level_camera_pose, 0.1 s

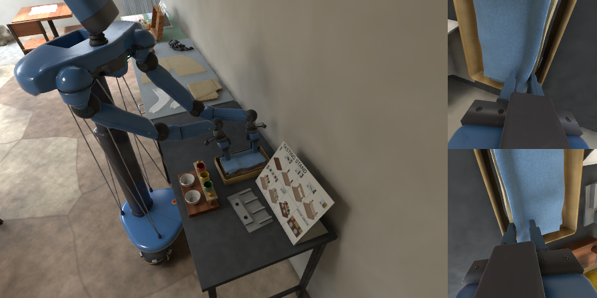R -18 1132 1145, 23 95 -21, 32 -28 -91, 30. L 148 1132 1206, 9 96 -26, -32 27 91, 29. Base. Camera 2015, -2 68 73, 100 3 0
R495783536523595479532472409030 L537783551509596474468527591029 B500500500

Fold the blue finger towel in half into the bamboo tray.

R495781537523595480532473409030 L537781552
